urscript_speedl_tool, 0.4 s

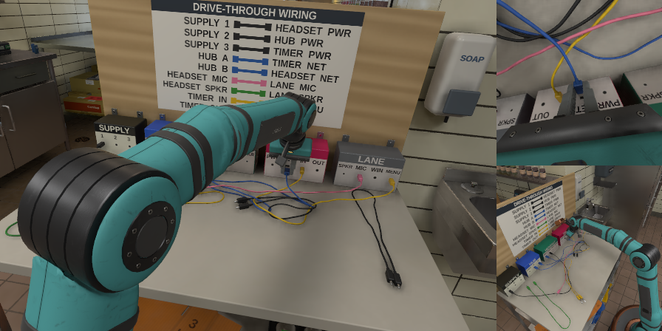R 144 435 834, 7 91 41, -99 0 16, 15. Base. Camera 490, 3 46 89, 100 -6 0

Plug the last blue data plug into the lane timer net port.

speedl(in_tool([-0.013, 0.003, 0.006, 0.00, 0.00, 0.00]), a=5)
rq_move(255)
set_base([0.000, 0.000, 0.000])
